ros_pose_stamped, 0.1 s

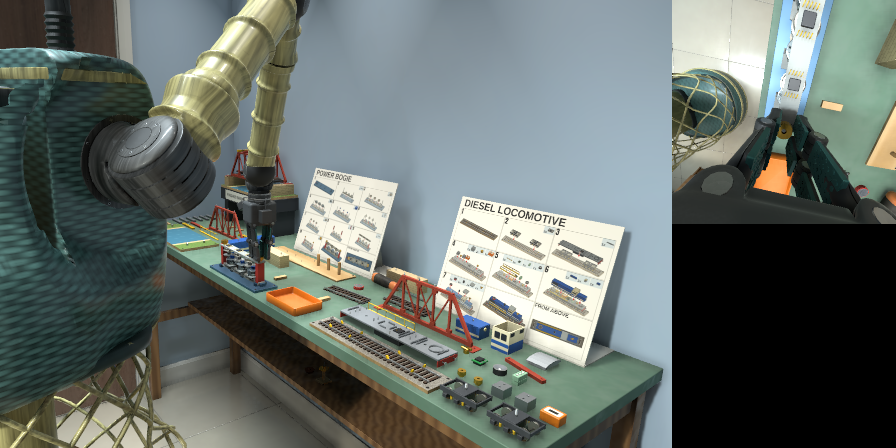R 624 65 105, 0 0 -100, 91 -40 0, 18. Base. Camera -486 -907 529, 82 53 -22, 55 -84 3
pose: {position: {x: 0.6236, y: 0.0653, z: 0.1052}, orientation: {x: -0.838, y: -0.546, z: -0.001, w: 0.001}}
gripper: {position: 0.0177}
base: {forward: 0.0000, left: 0.0000, turn_left: 0.000}

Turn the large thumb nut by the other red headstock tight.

pose: {position: {x: 0.6241, y: 0.0661, z: 0.1060}, orientation: {x: -0.856, y: -0.516, z: -0.001, w: 0.001}}
gripper: {position: 0.0086}
